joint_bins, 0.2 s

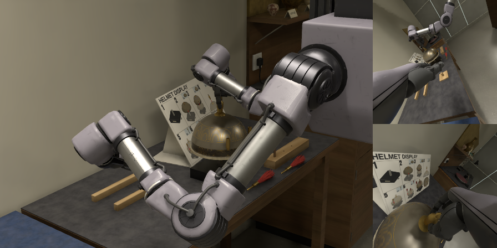R joints 44 -3 67 -37 -96 63, 638 -339 1063, 0 1 -100, 34 -94 -1, 9, tips 13 30 124, 22 64 125, 5 44 66, -12 41 58, -27 38 53. L joints 13 44 110 88 -88 -51, 459 311 1044, 6 -18 -98, -25 95 -19, 42, tips 69 -88 86, 30 -140 101, 5 -149 106, -20 -141 101, -44 -119 89. Torso joints 544. Base. Camera -460 1214 1674, 59 -73 -34, -78 -62 -3

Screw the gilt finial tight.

155 127 73 122 101 210 0 129 128 128 128 128 128 128 128 127 128 129 127 128 129 127 128 128 128 128 128 128 110 128 128 128 128 128 128 128 128 128 128 128 128 128 128 128 128 128 128 128
